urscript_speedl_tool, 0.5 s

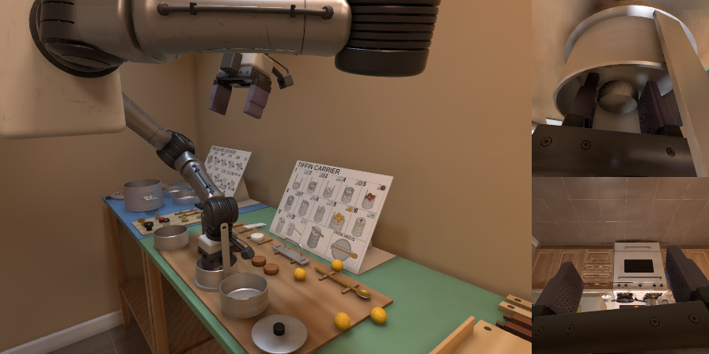R -59 -2 624, -29 93 -20, 71 7 -70, 94. L -152 428 810, -16 98 15, -70 0 -72, 46. Base. Camera 1331, -1 21 98, 100 3 0

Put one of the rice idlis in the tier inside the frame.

speedl(in_tool([0.000, 0.000, 0.000, 0.00, 0.00, 0.00]), a=5) # right
rq_move(0) # right
speedl(in_tool([0.000, -0.001, 0.000, 0.00, 0.00, 0.02]), a=5) # left
rq_move(116) # left
set_base([0.000, 0.000, 0.000])
